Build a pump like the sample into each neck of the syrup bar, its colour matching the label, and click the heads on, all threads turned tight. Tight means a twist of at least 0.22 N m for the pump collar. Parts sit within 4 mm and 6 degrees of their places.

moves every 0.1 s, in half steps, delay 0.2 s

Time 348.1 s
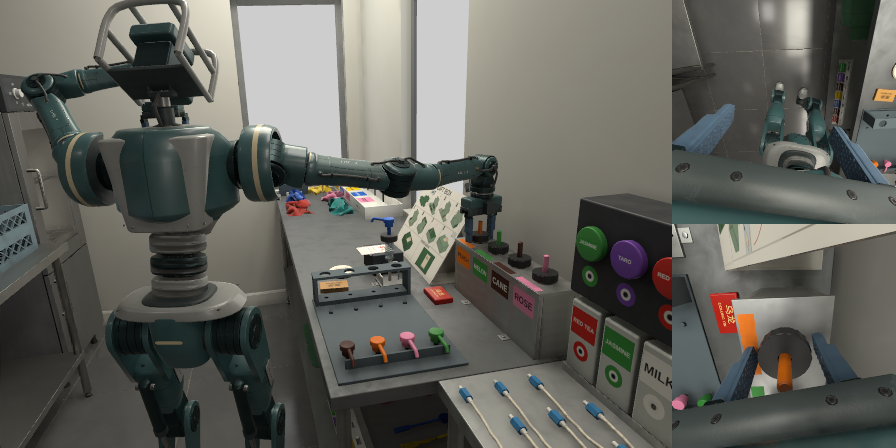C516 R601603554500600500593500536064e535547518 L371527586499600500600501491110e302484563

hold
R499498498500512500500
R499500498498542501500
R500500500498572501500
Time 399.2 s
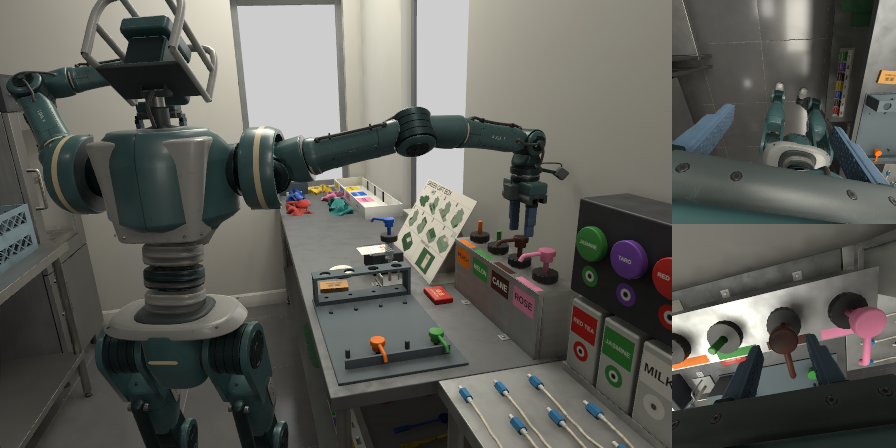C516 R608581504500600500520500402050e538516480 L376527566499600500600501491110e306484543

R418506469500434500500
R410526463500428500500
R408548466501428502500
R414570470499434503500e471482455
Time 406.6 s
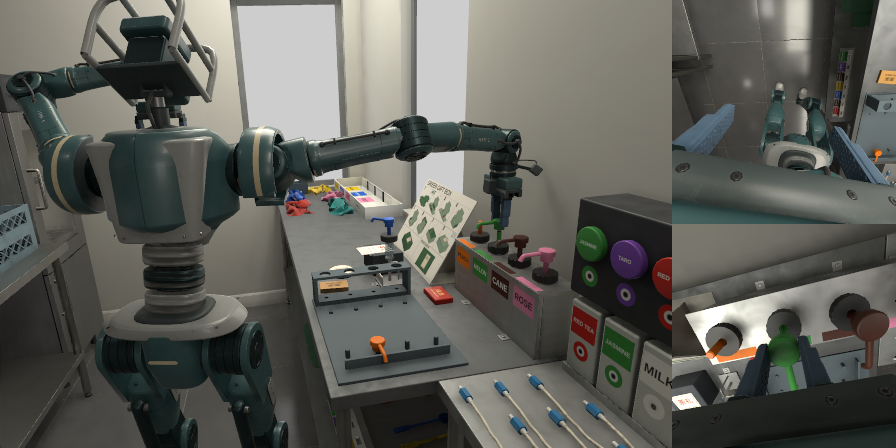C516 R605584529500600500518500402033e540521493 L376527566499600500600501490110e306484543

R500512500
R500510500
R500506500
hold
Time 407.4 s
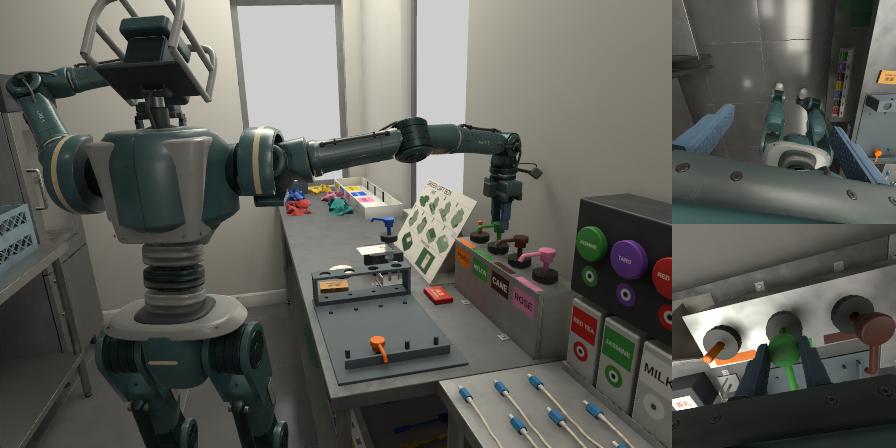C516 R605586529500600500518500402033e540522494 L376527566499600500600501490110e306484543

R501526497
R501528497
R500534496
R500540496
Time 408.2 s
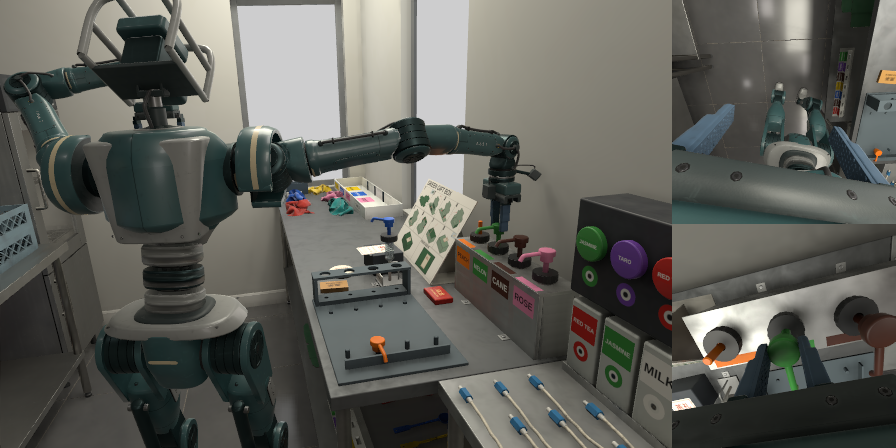C516 R605587530501600500518500402033e540523495 L374528566500600500600500490110e306484543

hold
R500526494
R500518494
R500510494
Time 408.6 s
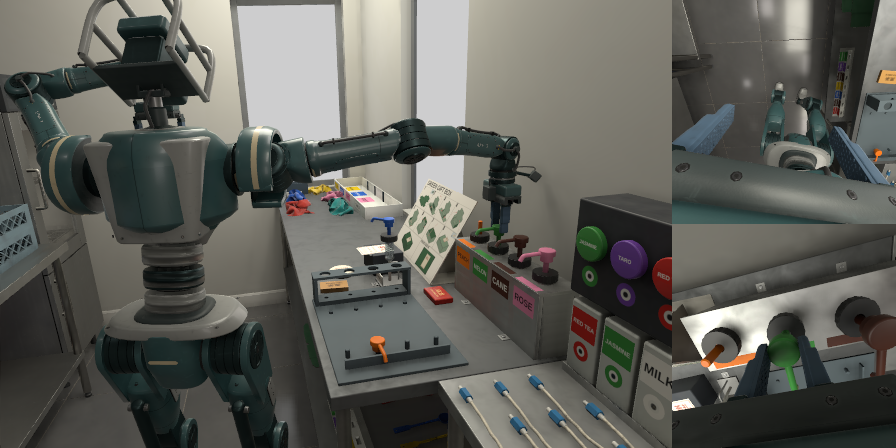C516 R605588530501600501518500402033e540523495 L375528566500600500600500491110e306484543

R500500494
R499492496
R499486498
R499488498
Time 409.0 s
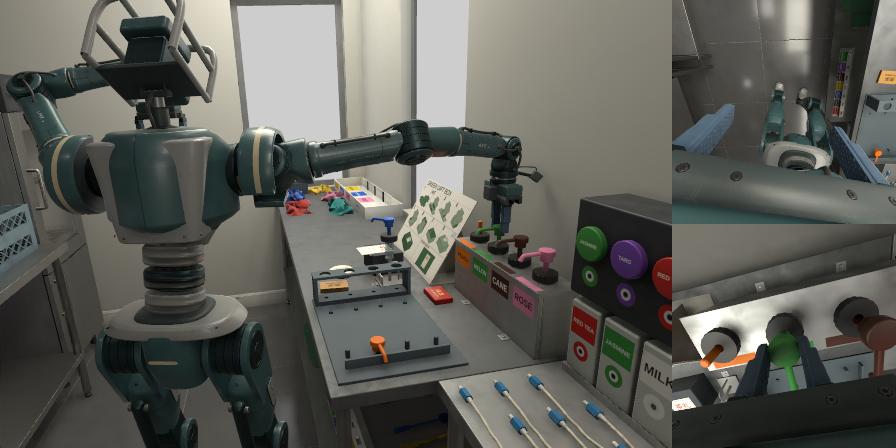C516 R605588530500600501518501402033e540523493 L376527566499600500600501491110e306484543

R499494498
hold
hold
R500498500500500500500
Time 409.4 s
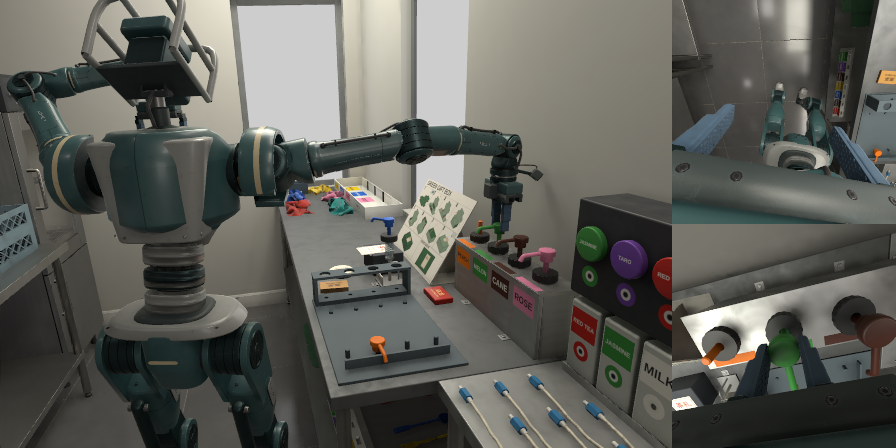C516 R605587529500600500518500402033e540522493 L376527566499600500600501490110e306484543

hold
hold
hold
R500500500
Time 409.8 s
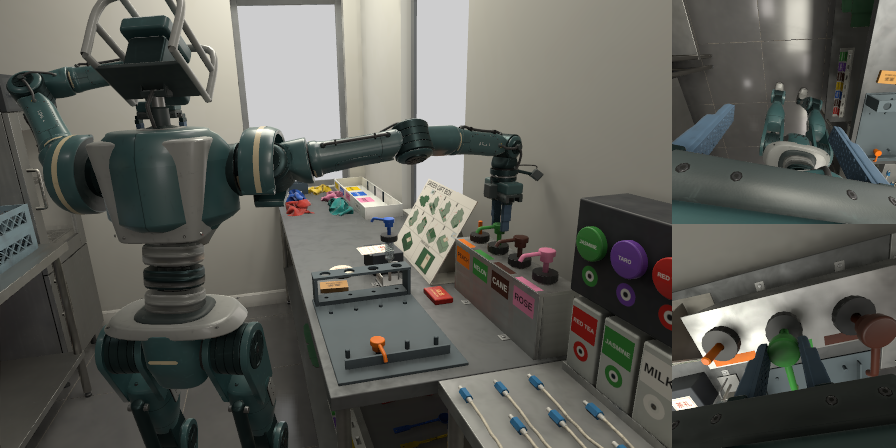C516 R605587529499600500518500402033e540522494 L376527566499600500600501490110e306484543

hold
hold
hold
R500500500500500500517
hold
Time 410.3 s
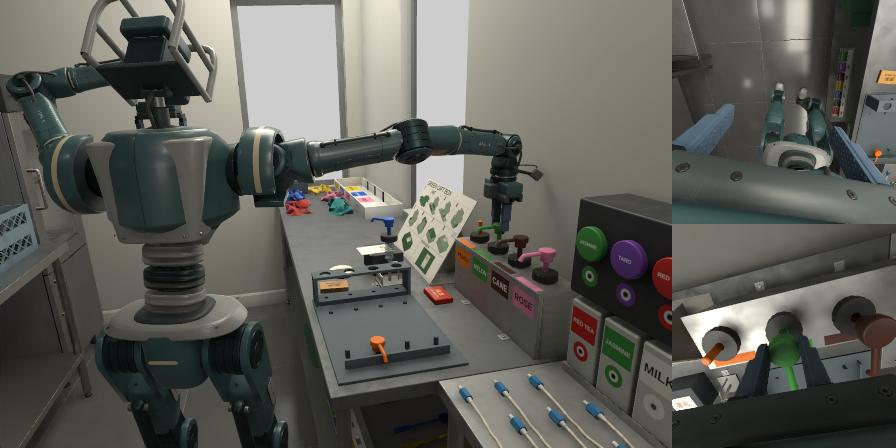C516 R605587529499600500518500402033e540522494 L376527566499600500600501490110e306484543

hold
hold
hold
hold
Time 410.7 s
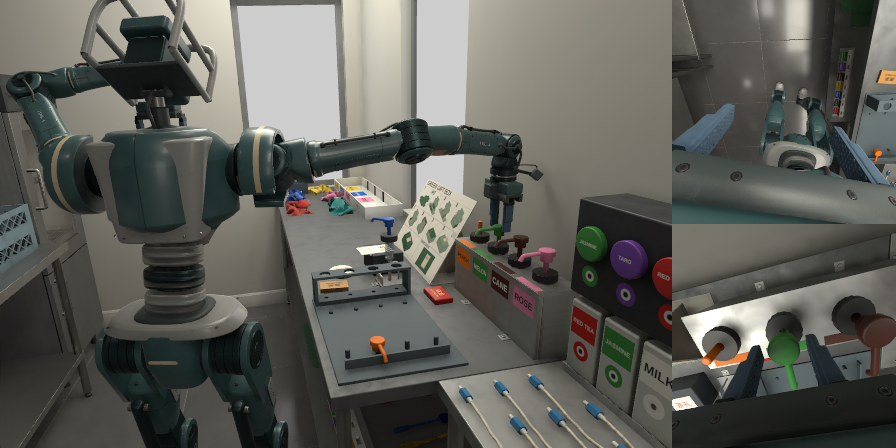C516 R605587529499600500518500402050e540522494 L376527566499600500600501490110e306484543

R499480498
R499462498499496498500
R498462501499478498500
R498474501500458500500
R500488500500446500500
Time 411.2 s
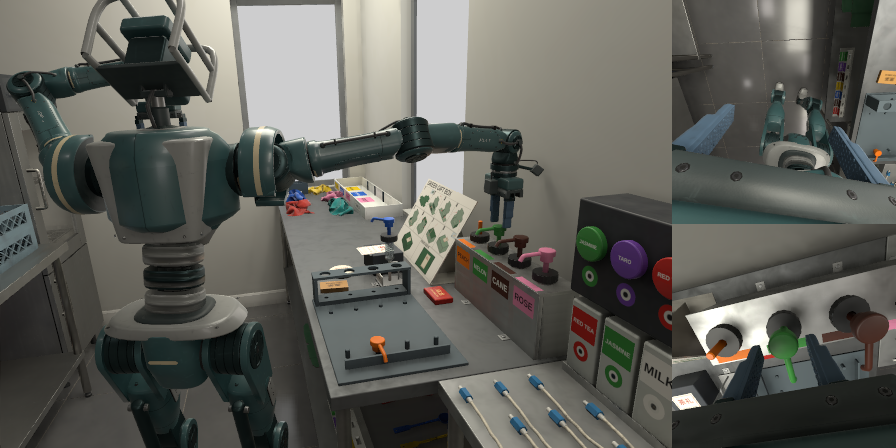C516 R605583529500600500519500402050e540521493 L376527566499600500600501490110e306484543

R502496499500440500500
R500500500500452500500
R500502500500468500500
R499502498500484500500
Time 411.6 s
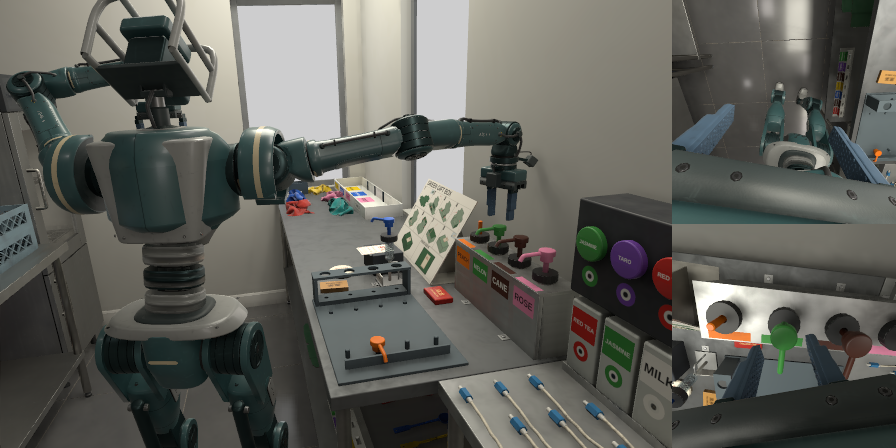C516 R605579529500600500555500416050e540520492 L376527566499600500600501490110e306484543

hold
hold
hold
B495504500
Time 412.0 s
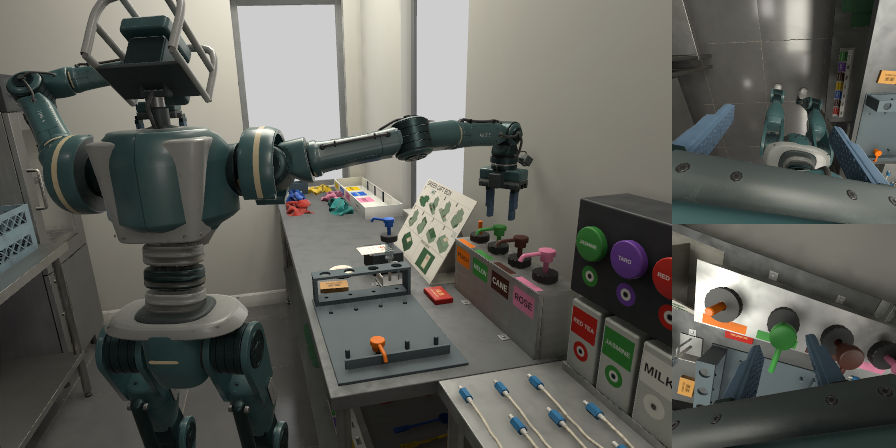C516 R605579529500600500567500426050e540521492 L376527566499600500600501490110e306484543

B486511500
R497496499500500500500 B476518500
B468524501
B463528501
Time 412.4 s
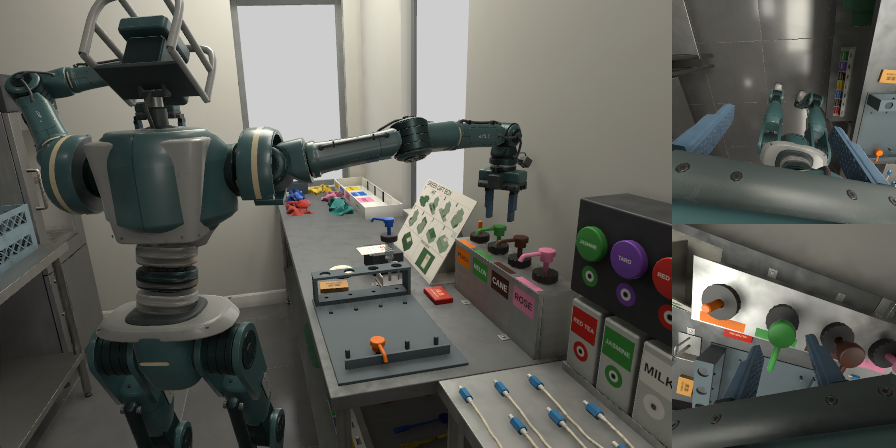C516 R603580527500600500567500425050e537521490 L374528565499600499600501490110e304484541

B459531500
B457532500
B459531501
B463529501
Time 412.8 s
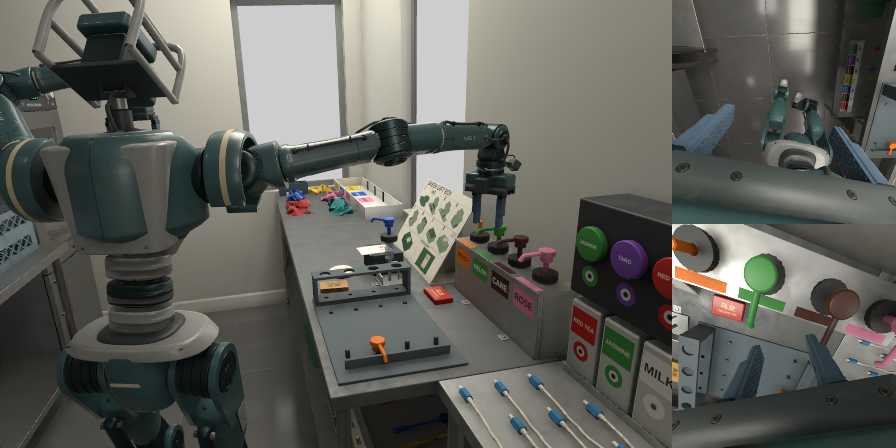C516 R590579513500600500567500425050e524521476 L360527550499600500600501491110e290484526

B469524500
B476518500
B485511500
hold
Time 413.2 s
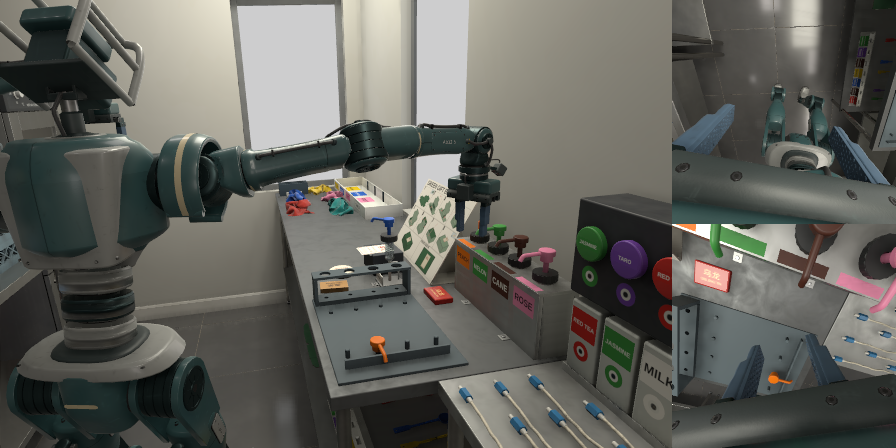C516 R575579498500600500567500426050e510521461 L345527534500600500600500491110e276484511

hold
hold
hold
hold
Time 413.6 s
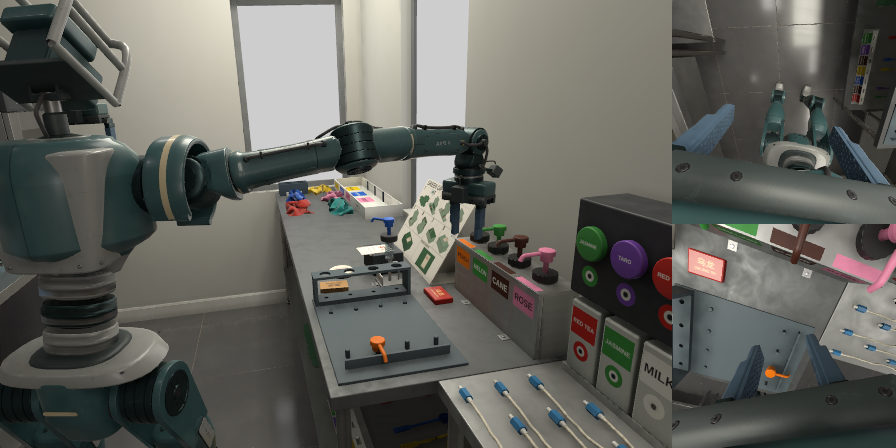C516 R572579494500600500567500426050e507521457 L343527530500600500600500491110e273484507

hold
hold
hold
hold
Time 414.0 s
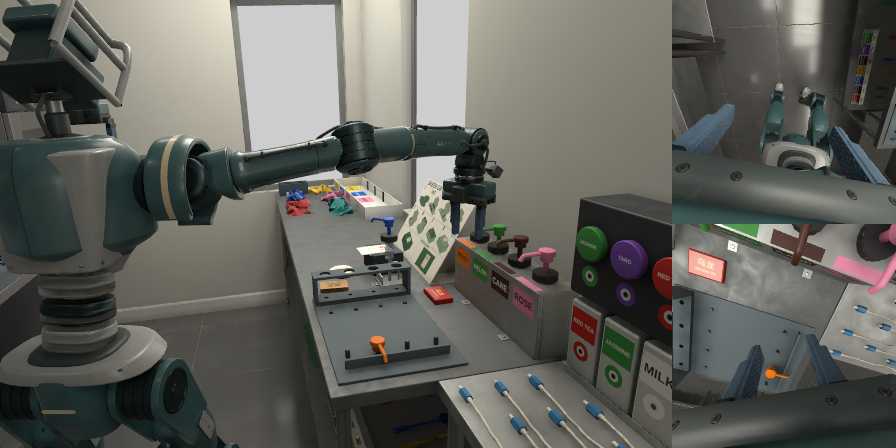C516 R572579494500600500567500426050e507521457 L343527530499600500600501491110e273484507

R492506496500496500500
R483512495500490500500e501502468
R480516497500488500500e498496467
R479516495500490500500
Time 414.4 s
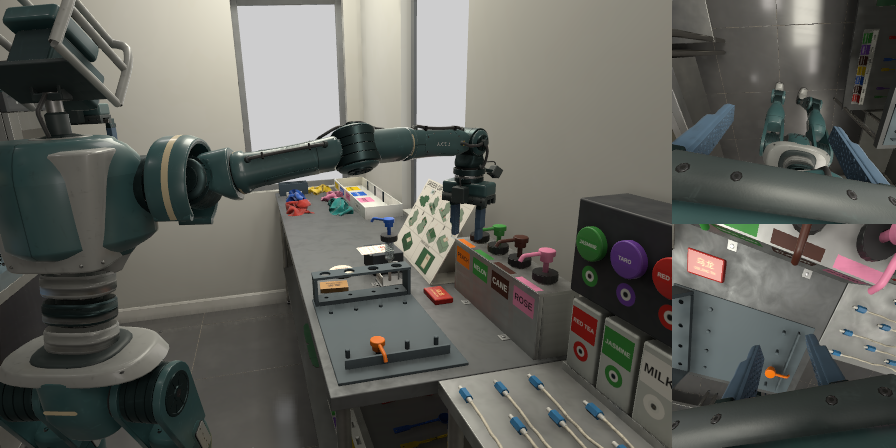C516 R572579494500600500568500426050e507521455 L343527531499600500600501491110e273484507

R473520495500486500500
R460530489500478500500e487452471
R451538484500476500500e485448471
R450540480500474500500
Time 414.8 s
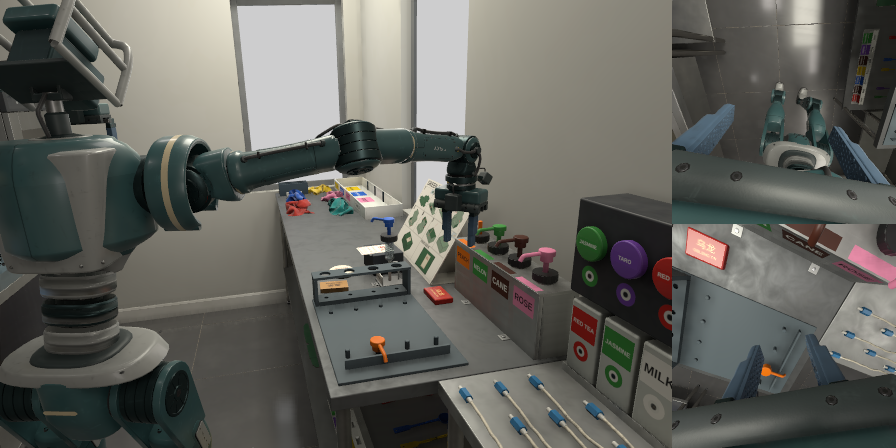C516 R566583493500600500574500433050e506518449 L343527530499600500600501491110e273484507

R434552477500466500500
R415568472500456500500
R405574469498450501500
R403574468498448501500
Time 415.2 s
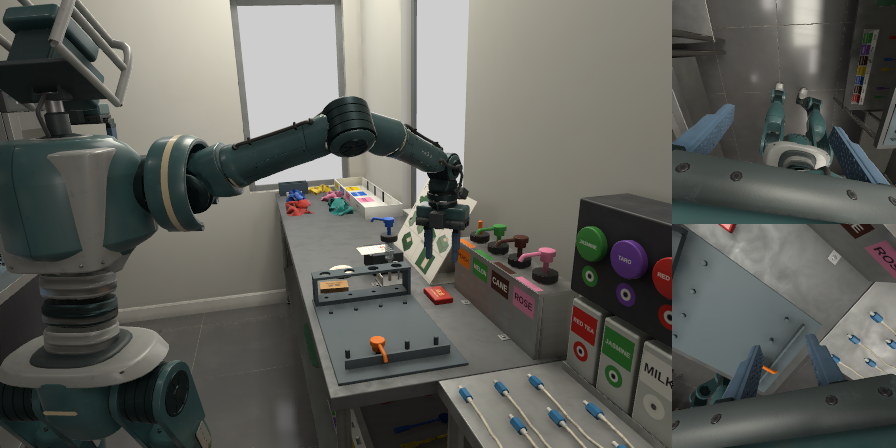C516 R554593489500600500587500451050e503508442 L343527530499600500600501491110e273484507

R403574470500450500500
R403576470500450500500
R411570473498454501500
R426562478499460503500
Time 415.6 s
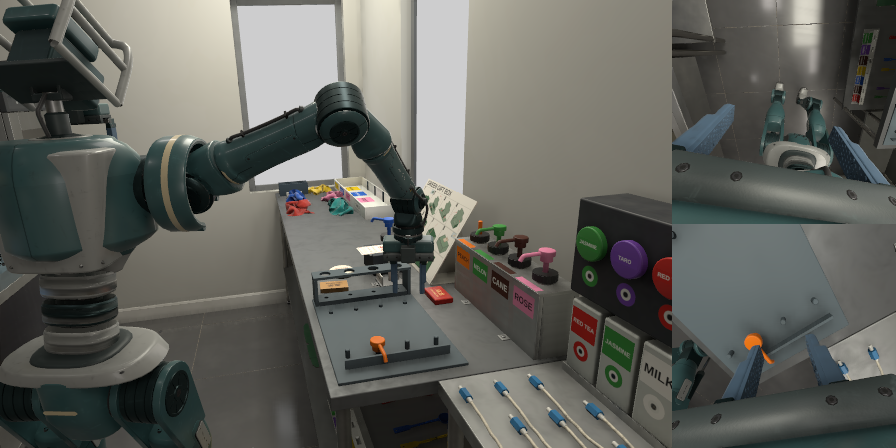C516 R533610482501600500599499487050e500504437 L343527530499600500600501491110e273484507

R450556486501474502500
R476548492500490500500
R492530496500498500500
hold
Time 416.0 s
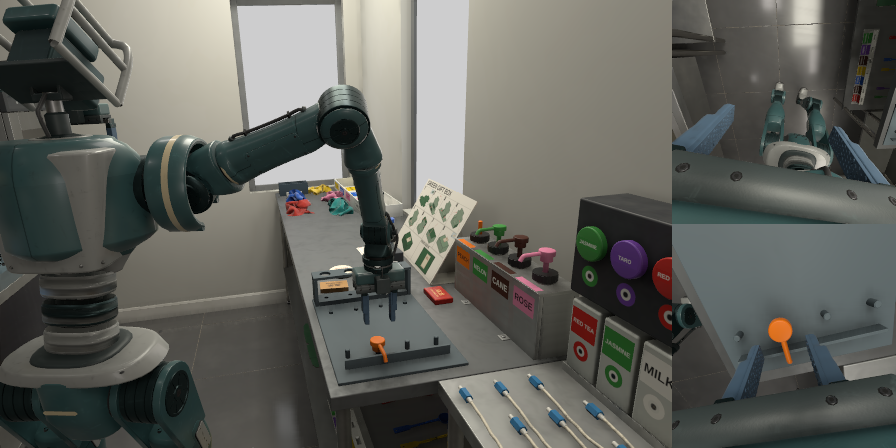C516 R517624477500600500599500517050e502506439 L343527530499600500600501491110e273484507

hold
hold
R501500502
hold
R500510500
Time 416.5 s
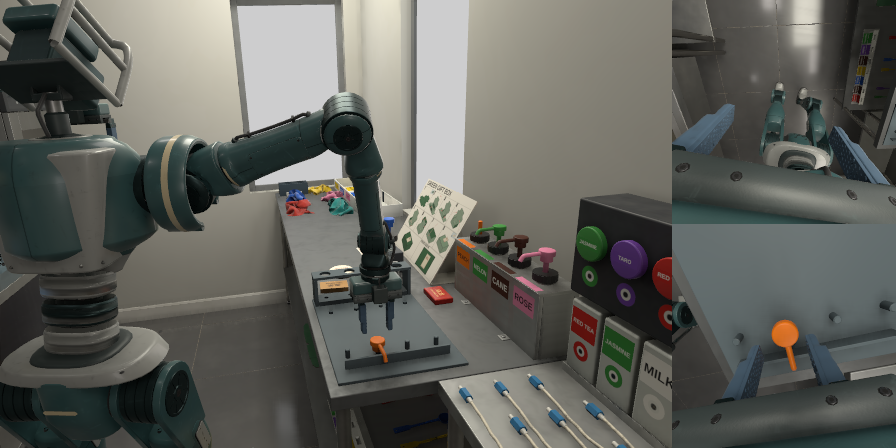C516 R516628476500600500598500518050e503508441 L343527530499600500600501491110e273484507

R501524502
R501532502
R501532502
R500530500
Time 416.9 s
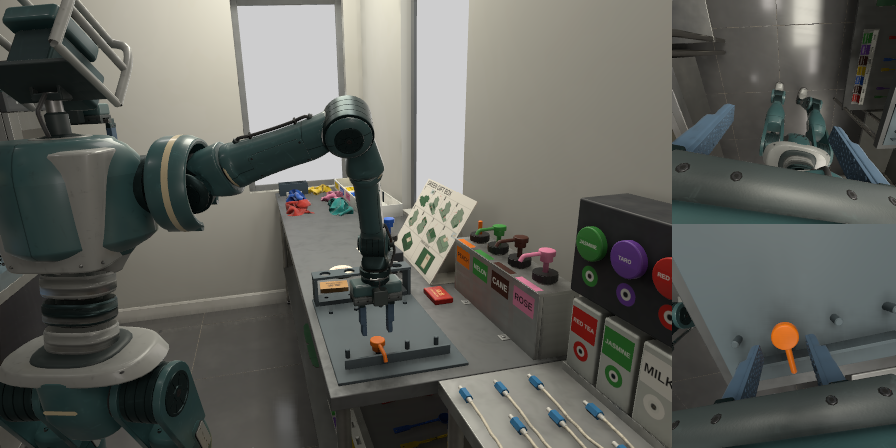C516 R516630476500600500598500518050e504510441 L343527530499600500600501491110e273484507

R499526498
R499518498
hold
hold
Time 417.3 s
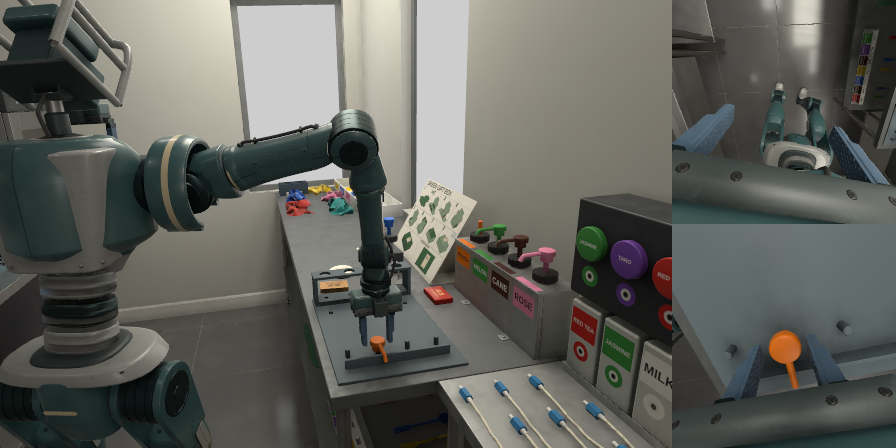C516 R516637477500600500598500517050e505516443 L343527530499600500600501491110e273484507

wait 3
R501500502
hold
R501500502
hold
hold
R500500500500500500480
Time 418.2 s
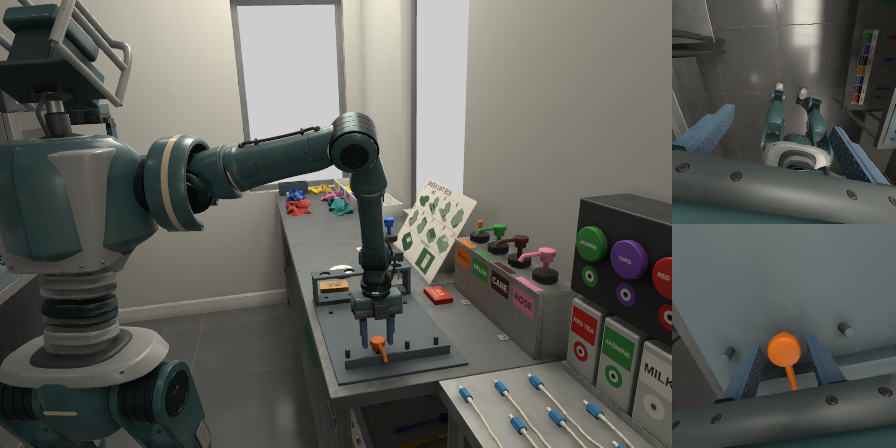C516 R516638477500600500598500517050e505516444 L343527530499600500600501491110e273484507

hold
hold
hold
R500498500
R502480499
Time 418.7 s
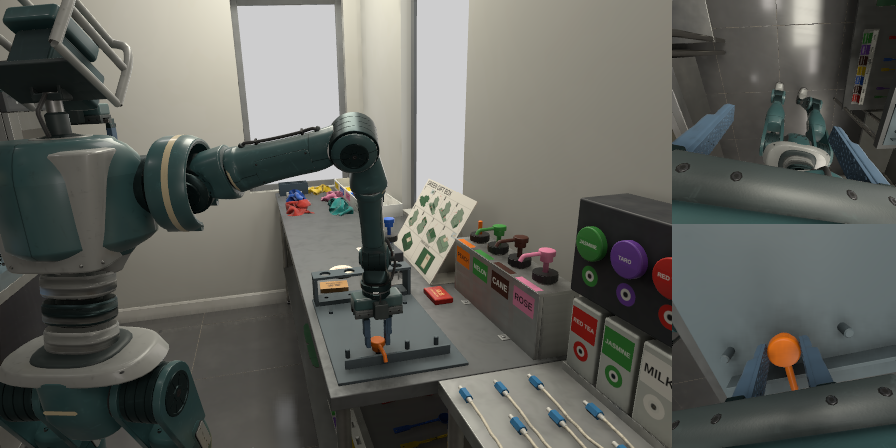C516 R516638477500600500598500517034e505516444 L343527530499600500600501491110e273484507

R504458500
R523440500500516500500
R545432496500536500500
R568424494500552500500
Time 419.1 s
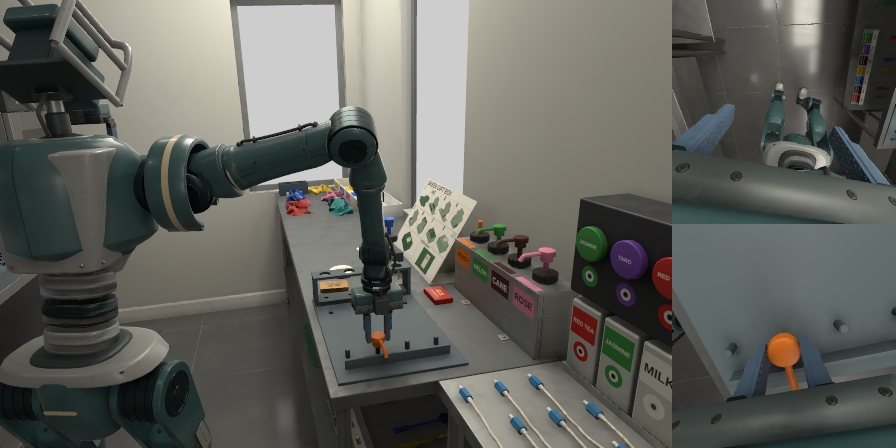C516 R517633477500600500598500517034e504513442 L343527530499600500600501491110e273484507

R581420494500562500500
R589414493501566502500
R587414493501566502500e490480495
R590412495500568500500
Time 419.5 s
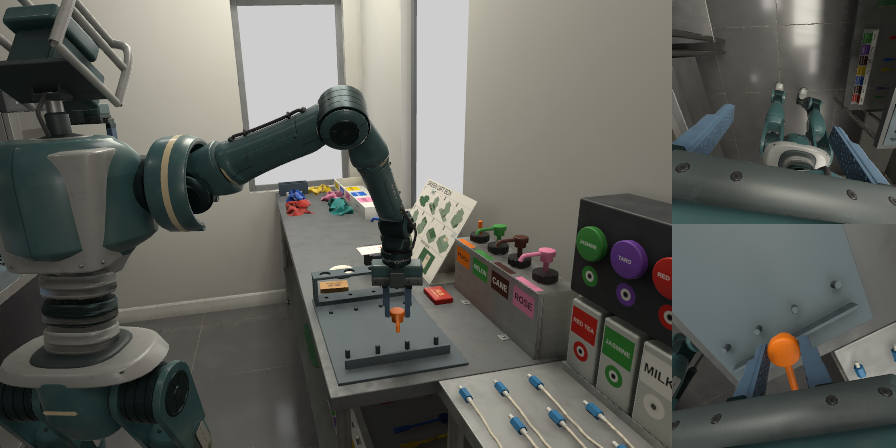C516 R531617476500600500598500481034e501504437 L343527530499600500600501491110e273484507

R590414495499568498500
R589414493500568500500
R587416493500566500500
R587418493500564500500
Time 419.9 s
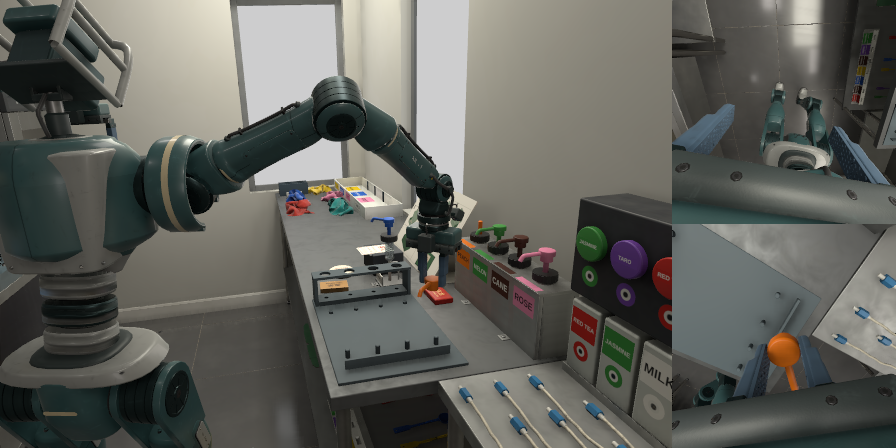C516 R550597474500600500575500434034e499502437 L343527530499600500600501491110e273485507

R585420494500562500500
R568436494499550498500
R549454495497538499500
R528474496500522500500
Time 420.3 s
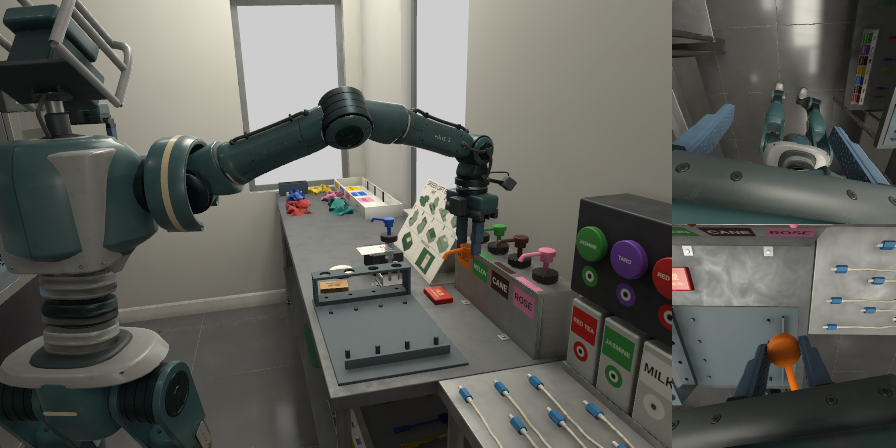C516 R569579473499600501535501406034e503507444 L343527530499600500600501491110e273485507

R511492496500508500500
hold
hold
hold
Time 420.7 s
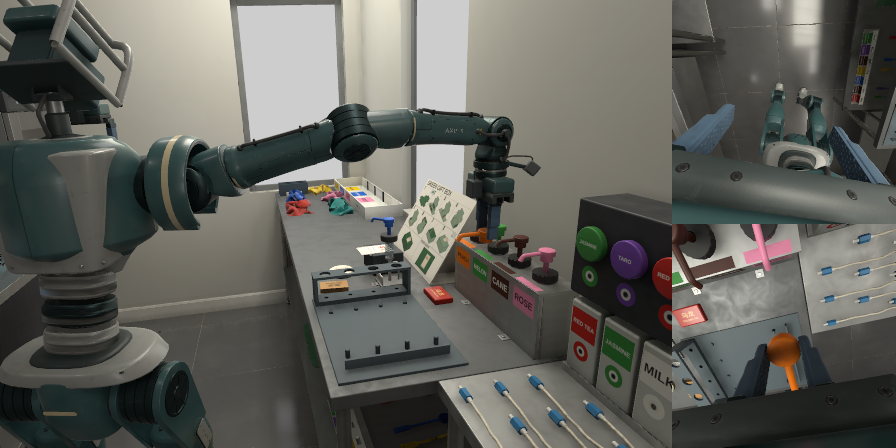C516 R576572473499600500517500401034e505513450 L343527531499600500600501491110e273485507

B504499500
B512497500
B523495500
B534493501
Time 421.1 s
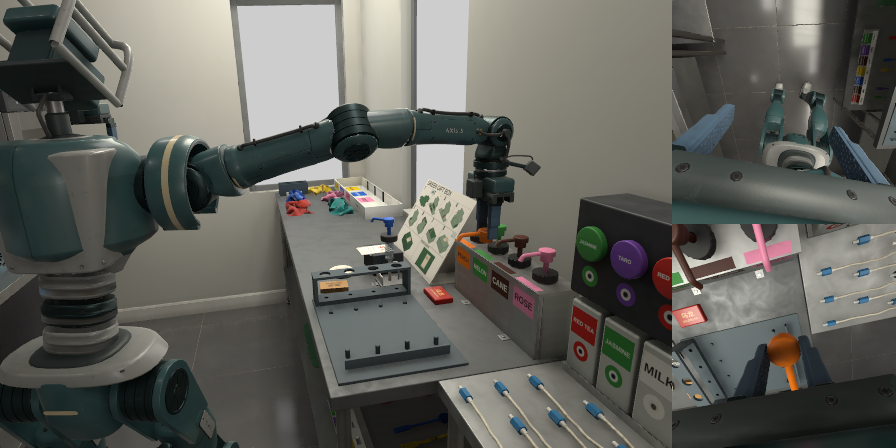C516 R577572473500600500517500402034e505513450 L343527531499600500600501491110e273485508

B544491501
B551489501
B556488501
B561487501
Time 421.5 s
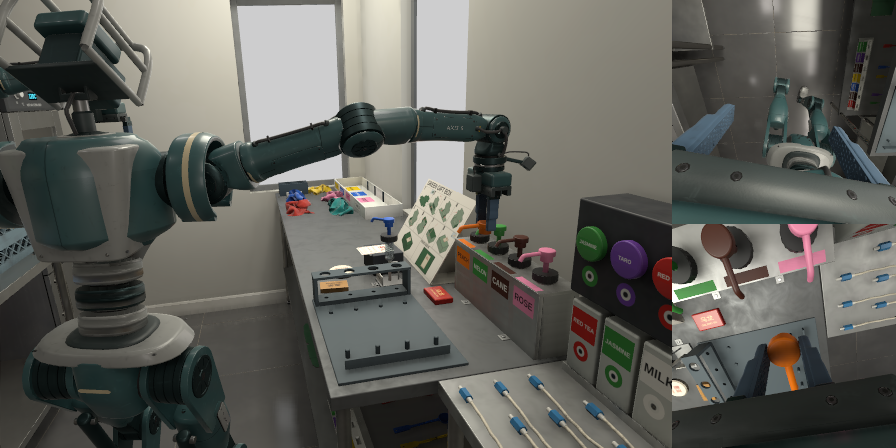C516 R581572490500600500518500402034e509513464 L348527547499600500600501491110e277484521

B563486501
B564486501
B562487501
B558488501
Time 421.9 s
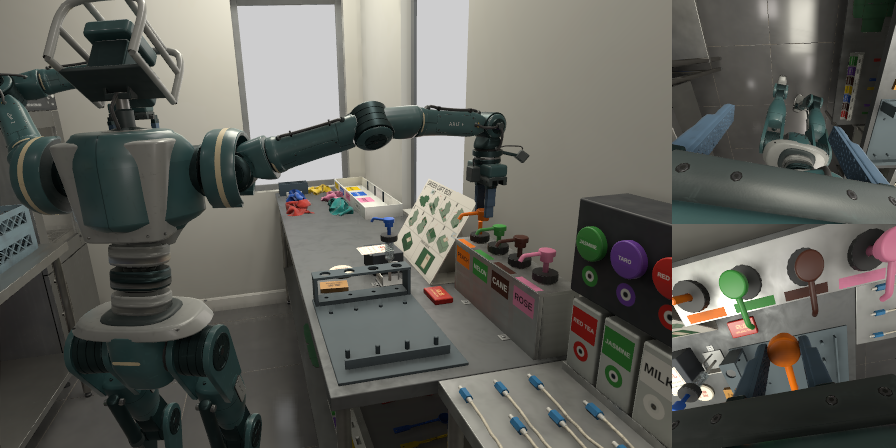C516 R590572517500600500518500402034e517513490 L356527574499600500600501491110e285484547

R499498498 B552488501
B545490500
B538492500
B528494500
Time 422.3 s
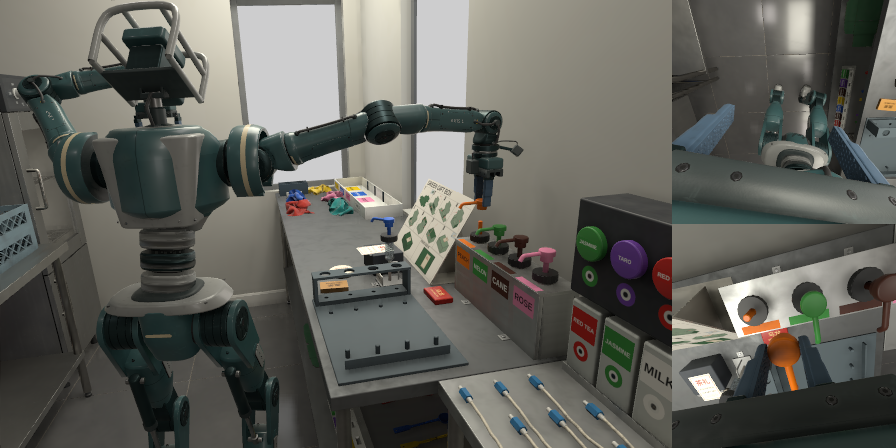C516 R597572542500600500518500402034e525513516 L363527598499600500600501492110e293485572

B517496501
B507499501
hold
hold
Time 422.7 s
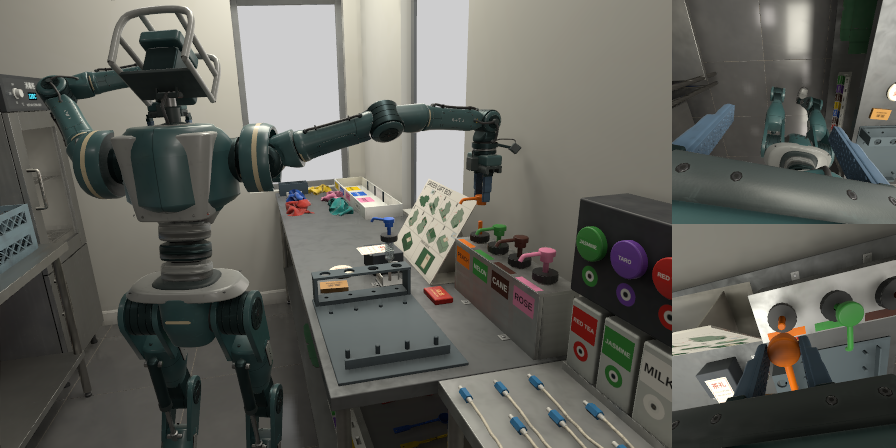C516 R600572553500600500518500402034e529513529 L366528609499600499600501492110e297485585

hold
hold
R501516502500500500490
R501532504500502500500
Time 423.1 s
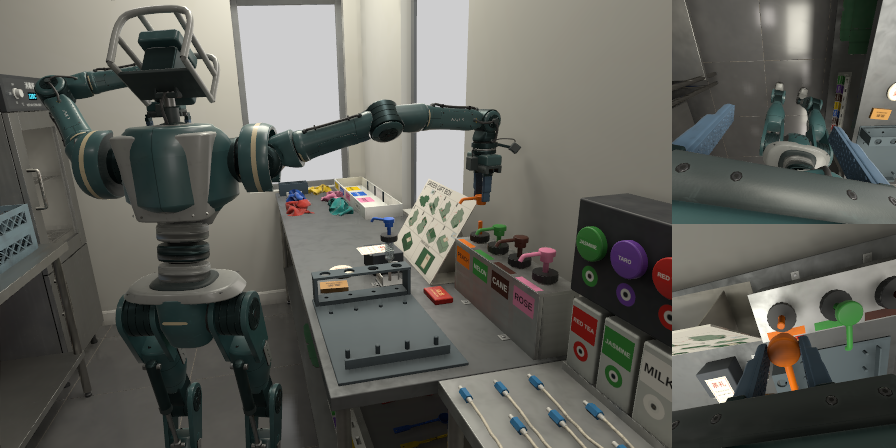C516 R600572553500600500519500402034e529513529 L366527608499600500600501492110e297484585

R504540505
R504540505
R501536502
R500530500500500500504
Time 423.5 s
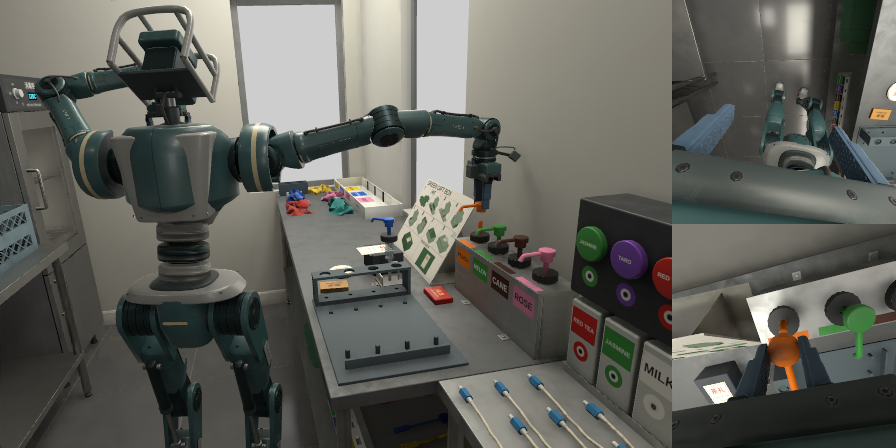C516 R601579554500600500518500402033e530516530 L366527608499600500600501492110e297485585

R500516500
hold
hold
hold
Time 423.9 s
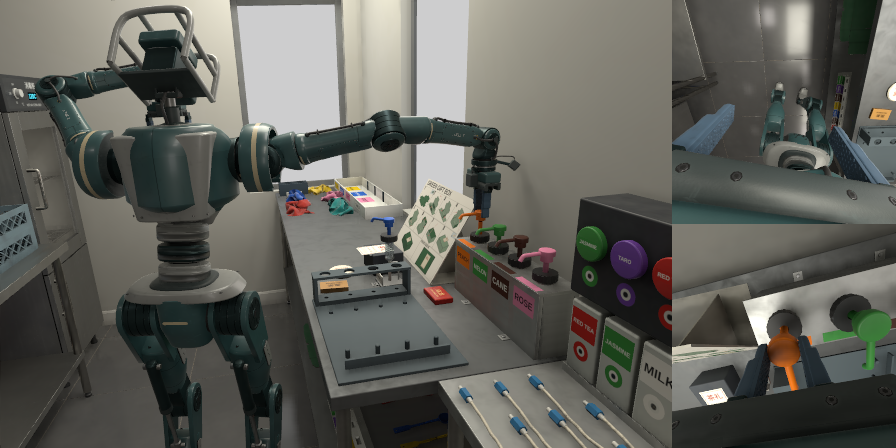C516 R601584554500600500518500402033e531519530 L366527608499600500600501492110e297485585

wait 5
R499500498
hold
hold
R500502500
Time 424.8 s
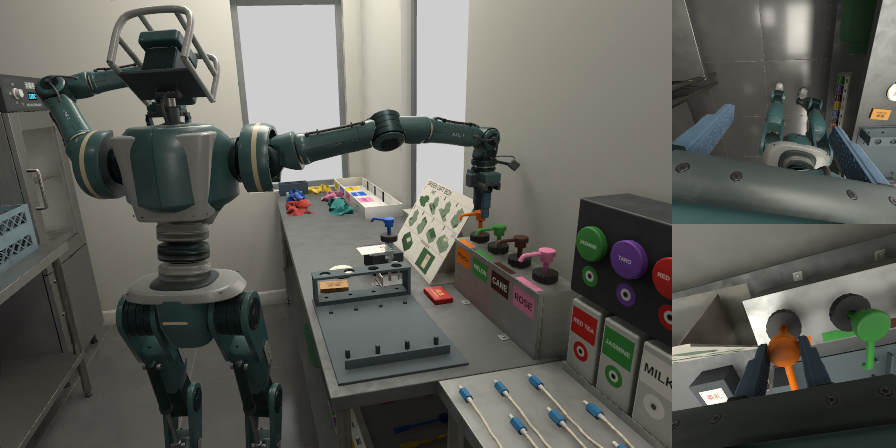C516 R601584554500600500518500402033e530519529 L366527608499600500600501492110e297485585

R501506502
R500510500
R502510499
R500510500
R500510500
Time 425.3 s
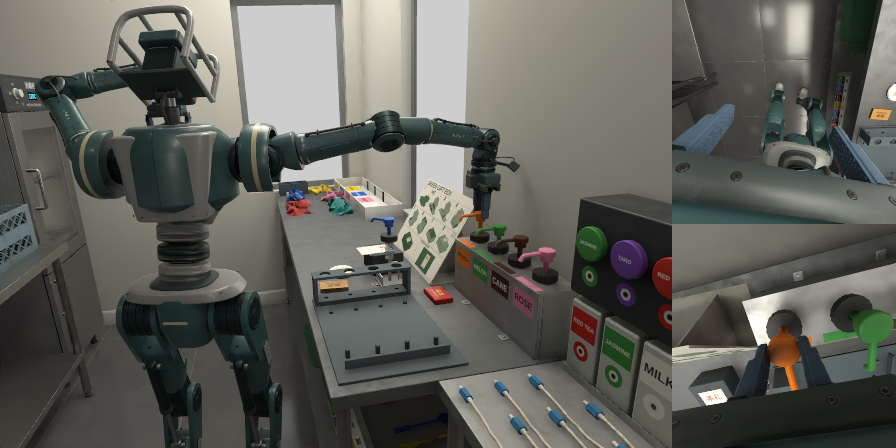C516 R601585554500600500518500402033e531519529 L366527608499600500600501492110e297485585

R500510500
hold
hold
R500514500
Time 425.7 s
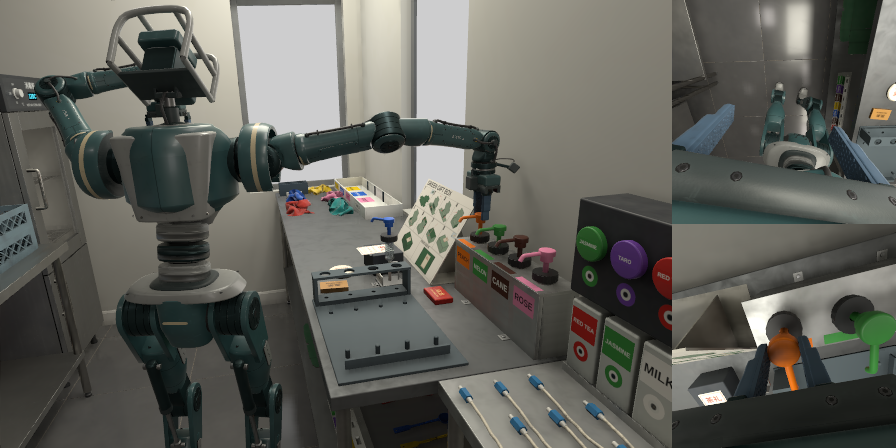C516 R601586554500600500517500402033e531520529 L366527608500600500600500492110e297484585

R500520500
R500524500
R500530500
R498534501
R498536501499500503500
